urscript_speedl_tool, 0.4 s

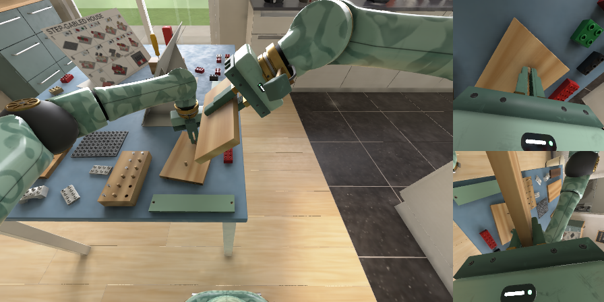R -24 214 279, -77 64 0, -64 -77 1, 15. L -114 444 425, 2 100 0, 97 -2 26, 6. Base. Head 0 50. Camera 482, 0 77 64, 100 0 0

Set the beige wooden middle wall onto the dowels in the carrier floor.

speedl(in_tool([0.000, 0.000, 0.000, 0.00, 0.00, 0.00]), a=5) # right
rq_move(255) # right
speedl(in_tool([-0.001, 0.002, -0.001, 0.01, -0.01, 0.00]), a=5) # left
rq_move(204) # left
set_base([0.000, 0.000, 0.000])
set_head([0.00, 0.00])
